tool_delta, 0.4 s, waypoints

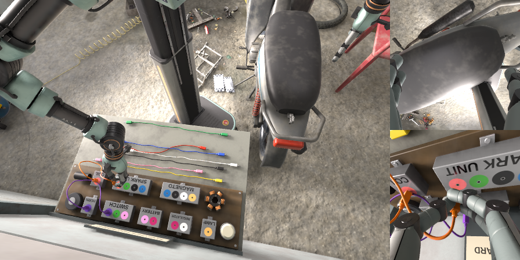R -377 762 134, -30 86 -41, 90 11 -42, 0, tips 0 -8 145, 12 -1 143, -12 12 147. L 500 623 589, 0 100 0, -65 0 -76, 126, tips 0 75 145, 12 -74 147, -12 -74 147. Base. Camera 844, -9 91 40, 100 10 0

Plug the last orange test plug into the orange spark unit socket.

R501500501500509499500t500509496i500499500m500482492 L500500500500500500500 B500500500
